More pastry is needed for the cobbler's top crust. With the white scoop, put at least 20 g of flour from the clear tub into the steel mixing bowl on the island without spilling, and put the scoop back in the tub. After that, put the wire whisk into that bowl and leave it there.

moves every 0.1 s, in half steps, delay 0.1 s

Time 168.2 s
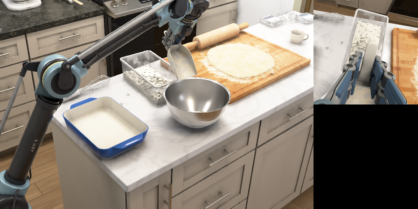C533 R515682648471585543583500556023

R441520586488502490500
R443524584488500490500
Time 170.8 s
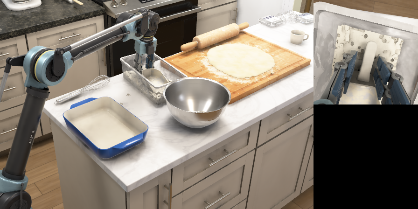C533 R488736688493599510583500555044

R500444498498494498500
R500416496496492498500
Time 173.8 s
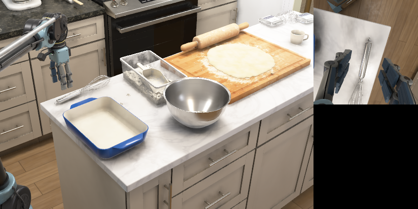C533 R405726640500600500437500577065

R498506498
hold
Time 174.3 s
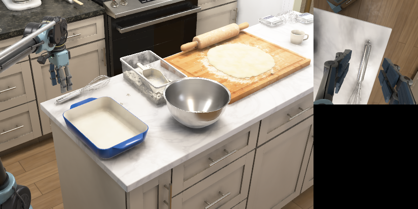C533 R404728640500600500436500577065

R500554498500498500500
R500554498500498500491
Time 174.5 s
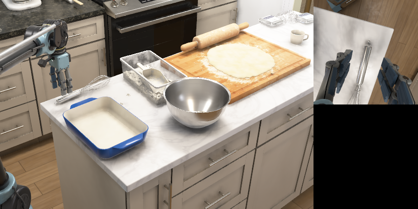C533 R404733640500600500435500576054

R500548498
R500536496
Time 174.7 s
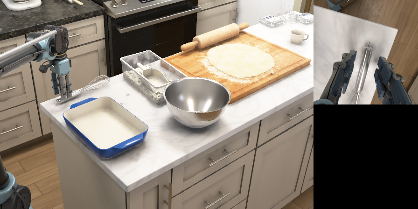C533 R404739640500600500434500575046

R500520498
hold
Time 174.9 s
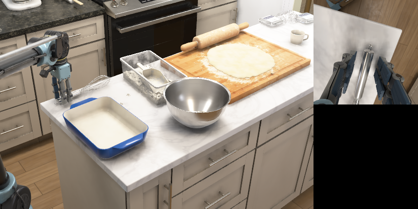C533 R404744640500600500434500575046

hold
R500496496500500500460
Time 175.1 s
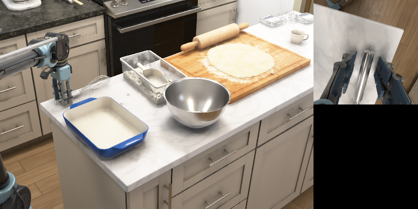C533 R404745640500600500434500575046

R500498496500500500460
R500498498500500500460
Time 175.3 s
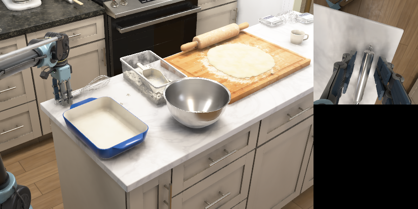C533 R404744640500600500434500575041

hold
hold
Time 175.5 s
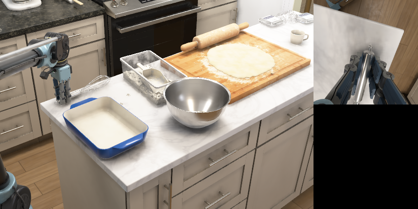C533 R404745640500600500434500575020

hold
hold
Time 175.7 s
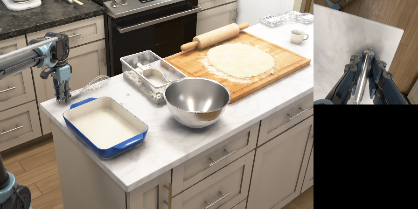C533 R404745640500600500434500575020

hold
hold
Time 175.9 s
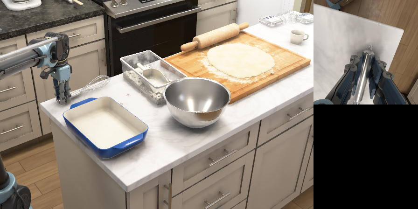C533 R404745640500600500434500575020

hold
hold
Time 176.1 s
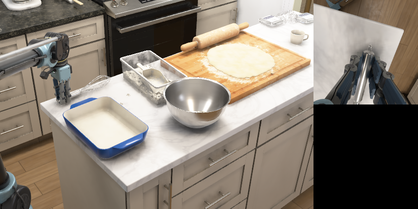C533 R404745640500600500434500575020

hold
R496472500500502500500
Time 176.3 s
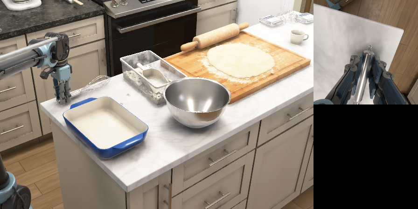C533 R404745640500600500434500575020

R494446504500504500500
R492420508500506502500
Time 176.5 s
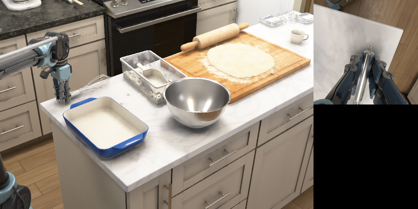C533 R404743640500600499435500576020

R490404510498508502500
R492396510498510502500
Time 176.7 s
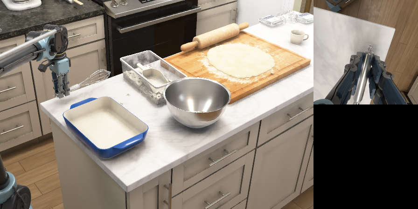C533 R403735641499600499436500577020

R496394510498512504500
R508394506498516506500
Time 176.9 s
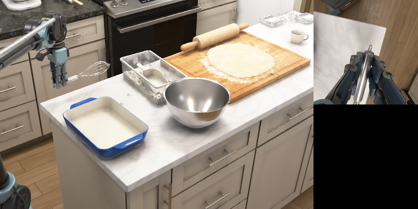C533 R402724643498600498439501579020

R524398501496522506500
R548414493496528508500
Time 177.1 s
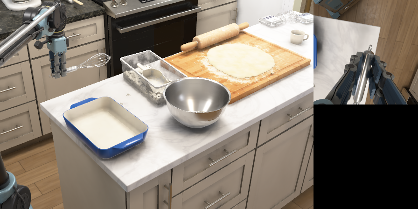C533 R403712644496600497444500583020

R570434486494532510500
R587454479496534510500
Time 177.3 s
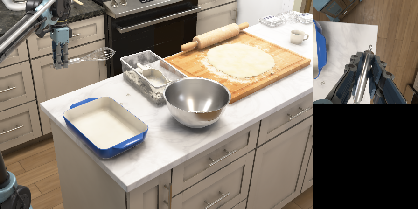C533 R407703643493600496452500588020

R597470477496534510500
R601476475496532510500
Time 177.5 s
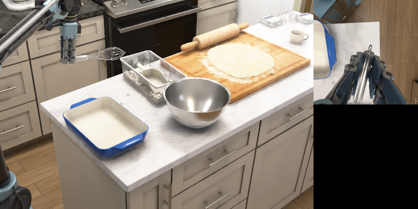C533 R416698642488599496464500593020

R603476479496532510500
R603476479496532508500
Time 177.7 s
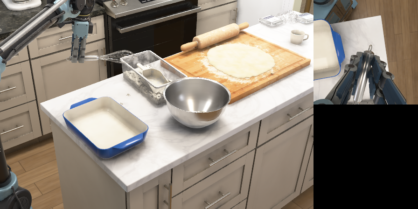C533 R427695639483598496475499597020

R603478479498530508500
R603480479498530508500
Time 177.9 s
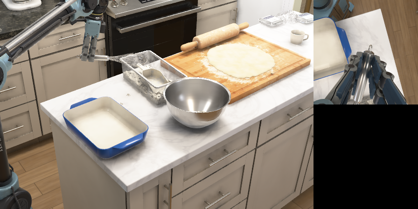C533 R438693638478598497487500599020

R603480479500528508500
R603480481500528508500
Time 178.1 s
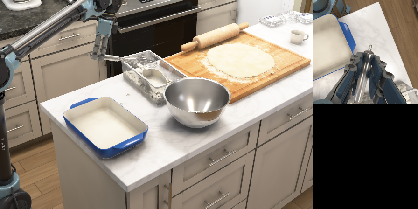C533 R449691636474597500498500600020

R603480481500526508500
R603482479500526508500
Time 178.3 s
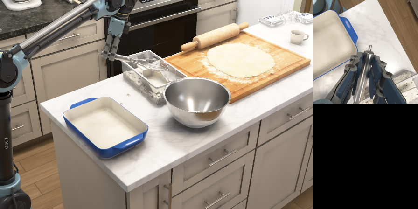C533 R460689634471596503509500600020

R601482479502526508500
R603482479502526508500
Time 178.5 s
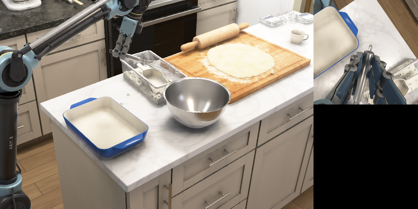C533 R471687632468595506518500598020

R599484479502524508500
R587486479502520506500
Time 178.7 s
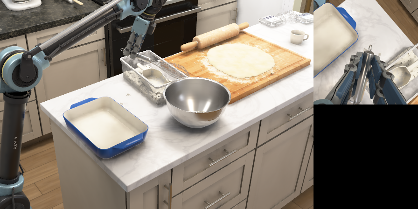C533 R482685630466593510528500596020

R569488482502516504500
R540494489
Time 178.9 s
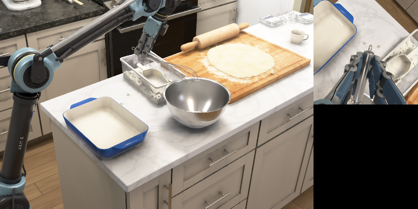C533 R492684629464592513535500594020

hold
hold
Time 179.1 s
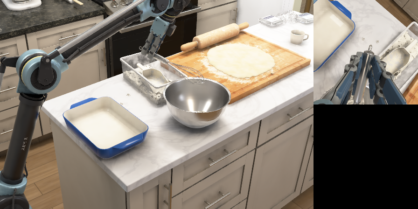C533 R497683628463592515539500592020

hold
hold
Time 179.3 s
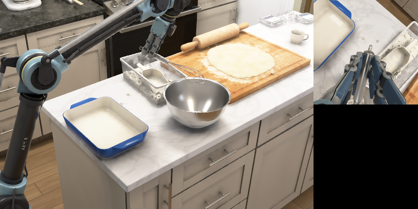C533 R497683628464592515538500592020

R510514492502502504500
R520534487504502508500
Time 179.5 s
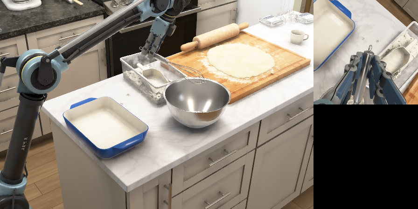C533 R497683628464592515538500592020

R531552483504500512500
R535560483504498512500
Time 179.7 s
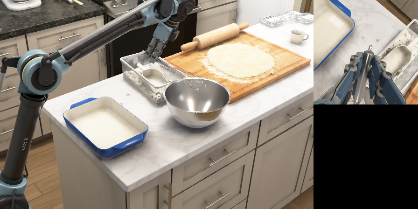C533 R499688626460590517539500592020

R539566481506500514500
R537566481506500514500
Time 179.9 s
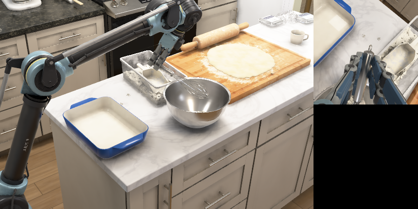C533 R504695625456588519539500592020

R531558483504500510500
R524546487
